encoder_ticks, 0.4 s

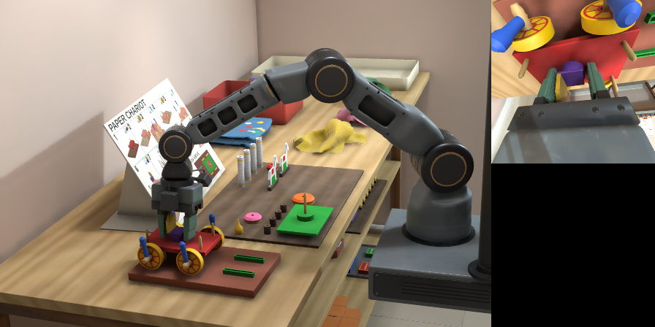R joints -23 43 74 10 59 110, 574 246 87, 1 17 -99, -100 4 0, 45. Torso joints 408. Base. Camera -94 1675 815, 31 -88 -35, -95 -32 -5
1790,2539,2894,2166,2717,3301,45,408,0,0,2048

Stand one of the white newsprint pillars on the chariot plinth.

1790,2517,2874,2161,2759,3309,45,408,0,0,2048
